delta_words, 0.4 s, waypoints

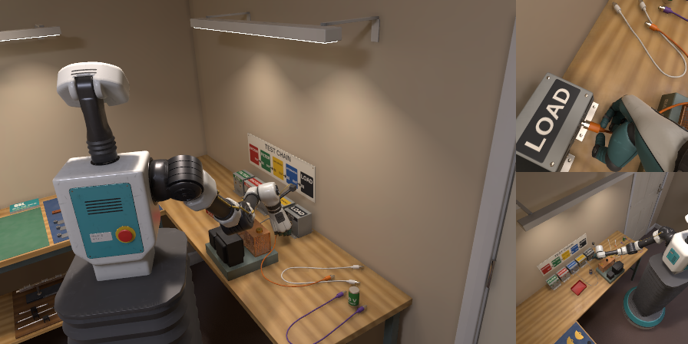R 52 958 1505, -2 78 62, 42 57 -70, 3, tips 17 31 107, 19 55 108, 7 44 74, -10 40 66, -21 38 59. Base. Camera 997, -3 41 91, 100 6 0

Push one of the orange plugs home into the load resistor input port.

R right 0 close 3t502517492i503488491m500500496r500500496l501501497 B500500500
